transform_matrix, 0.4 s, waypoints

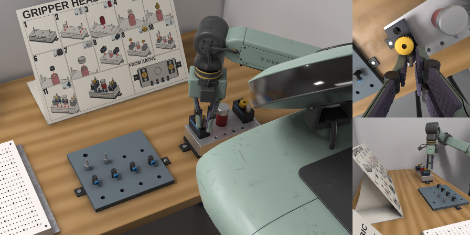R 595 -79 102, 0 0 -100, -50 -87 0, 11. Base. Camera -271 483 1070, 64 -36 -68, -47 -88 3
matrix: 0.865 -0.501 0.002 0.595 -0.501 -0.865 0.003 -0.079 0.000 -0.003 -1.000 0.102; gripper: 0.011
base: 0.000 0.000 0.000

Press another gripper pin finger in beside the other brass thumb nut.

matrix: 0.865 -0.501 0.003 0.595 -0.501 -0.865 0.002 -0.079 0.001 -0.004 -1.000 0.094; gripper: 0.000
